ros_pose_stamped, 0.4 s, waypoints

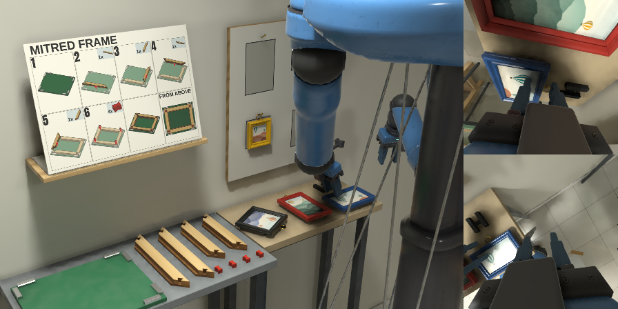R 397 -405 129, 30 -18 -94, -37 -93 6, 36. L 452 -224 38, 0 -39 -92, 100 1 0, 36. Camera -835 1064 946, 75 -52 -40, -56 -83 1
right_pose: {position: {x: 0.3966, y: -0.4051, z: 0.1293}, orientation: {x: 0.968, y: -0.181, z: 0.164, w: 0.061}}
right_gripper: {position: 0.0358}
left_pose: {position: {x: 0.4519, y: -0.2242, z: 0.0381}, orientation: {x: 0.689, y: 0.697, z: -0.141, w: 0.141}}
left_gripper: {position: 0.0359}

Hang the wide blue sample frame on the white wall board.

right_pose: {position: {x: 0.3966, y: -0.4050, z: 0.1293}, orientation: {x: 0.968, y: -0.181, z: 0.164, w: 0.061}}
left_pose: {position: {x: 0.4519, y: -0.2240, z: 0.0351}, orientation: {x: 0.689, y: 0.697, z: -0.141, w: 0.142}}
left_gripper: {position: 0.0000}
